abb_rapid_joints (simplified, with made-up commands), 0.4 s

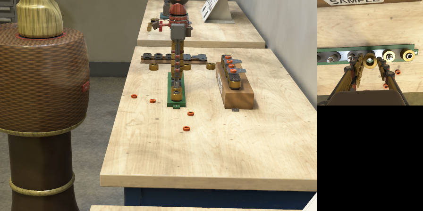R joints -10 17 36 100 1 27 -3, 525 91 88, 0 1 -100, 21 -98 -1, 38. Torso joints 328. Base. Camera 891 -1743 623, -22 92 -34, 97 23 1
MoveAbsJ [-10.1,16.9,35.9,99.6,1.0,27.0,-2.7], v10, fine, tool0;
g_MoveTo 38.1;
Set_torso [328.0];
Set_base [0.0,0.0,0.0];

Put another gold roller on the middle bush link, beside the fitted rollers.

MoveAbsJ [-10.1,17.8,36.5,99.4,1.0,25.8,-2.7], v30, fine, tool0;
g_MoveTo 30.2;
Set_base [0.1,0.0,0.0];
